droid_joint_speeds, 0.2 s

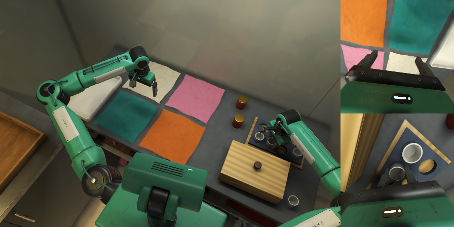R joints 92 43 -97 90 -89 84 -88, 646 -250 46, 0 0 -100, 71 71 0, 41. L joints 110 65 -98 105 101 -98 40, 544 385 186, 0 0 -100, 0 100 0, 110. Torso joints 524. Base. Camera -57 -93 1132, 48 27 -84, 48 -88 -1

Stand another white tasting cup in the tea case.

[-0.02, 0.00, 0.00, -0.01, -0.01, -0.02, 0.00, 0.68, 0.00, 0.00, 0.00, 0.00, 0.00, 0.00, 0.00, 0.00, 0.000, 0.000, 0.000, 0.00]
